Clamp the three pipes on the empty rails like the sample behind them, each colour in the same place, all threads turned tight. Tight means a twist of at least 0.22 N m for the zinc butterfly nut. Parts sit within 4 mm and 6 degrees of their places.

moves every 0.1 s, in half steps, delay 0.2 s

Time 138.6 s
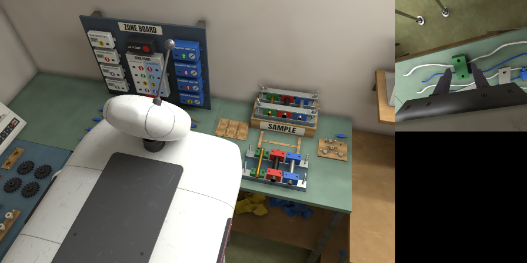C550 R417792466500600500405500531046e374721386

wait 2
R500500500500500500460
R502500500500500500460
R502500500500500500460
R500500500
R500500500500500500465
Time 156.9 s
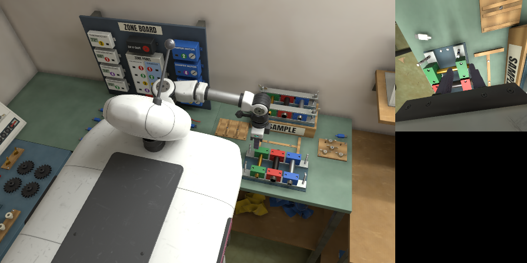C550 R535770460501600501527499596038e445707474

R396512531498492502500
R398516531500492500500
R398516531500492500500
R398516531500492502500
R398518533500492502500
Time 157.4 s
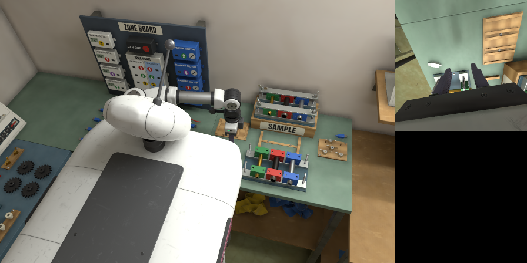C550 R509772468501600500519500598046e417710464

R398518533500492500500
R398516531500492500500
R398516531502492502500
R398518531502492502500
R400522531500492502500
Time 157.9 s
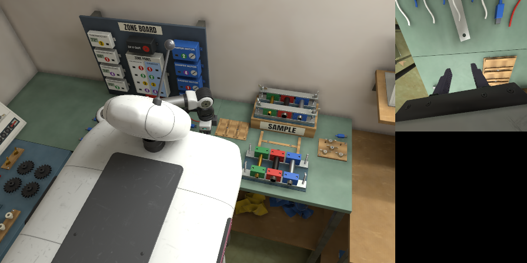C550 R483776477501600500512500599046e396714447

R406524530500492500500
R417528527500492500500
R437528518
R463528511500498502500
R483520505
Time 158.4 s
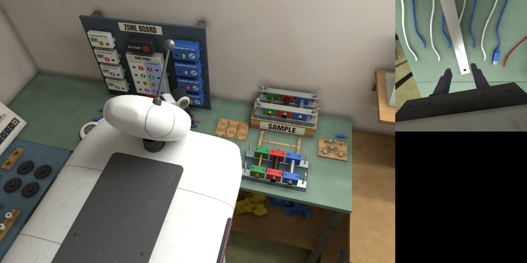C550 R461783484501600500506500600046e385719432

R493510503
hold
hold
R502500500
R490500500
R471502500
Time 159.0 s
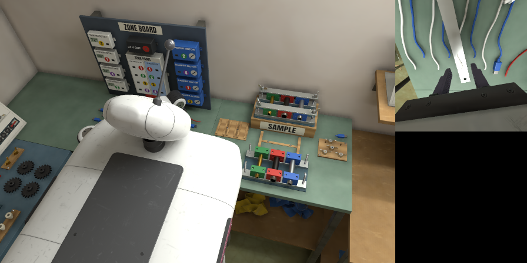C550 R458785485500600500506500600046e385720431

R447508502e478516459
R428520504e474522448
R432530503e480520455
R457538502e489516473
R482538500
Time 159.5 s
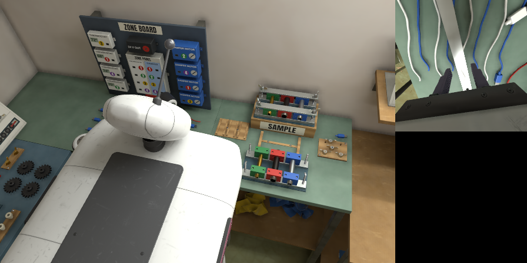C550 R445789485500600500506500600046e380723422

R494534501
R498524500
hold
hold
hold
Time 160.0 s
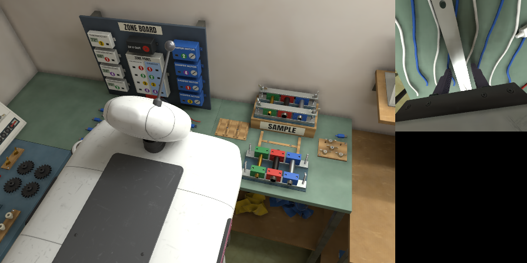C550 R443796486500600500506500600046e380726421

R500500500500500500460
R500500500500500500460
R500500500500500500460
hold
R500500500500500500460
R500500500500500500470
hold
